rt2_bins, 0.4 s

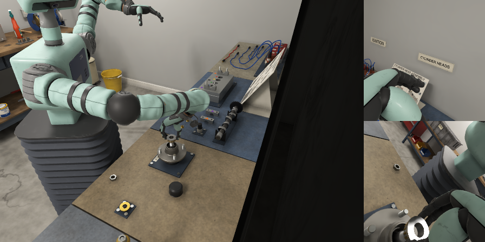R 448 -189 133, 0 2 -100, -98 20 1, 33, tips 13 15 105, 17 61 105, 3 60 105. L 377 158 499, 44 -73 -52, -89 -45 -11, 81, tips 13 10 103, 18 -89 104, 3 -89 105. Base. Camera 458 -918 727, 4 82 -58, 100 -5 0

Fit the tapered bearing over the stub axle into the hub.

0 129 128 112 129 127 128 198 128 128 128 128 128 128 128 128 128 128 128 128 128 128 128 0 128 128 128 128 128 128 128 128 128 128 128 128
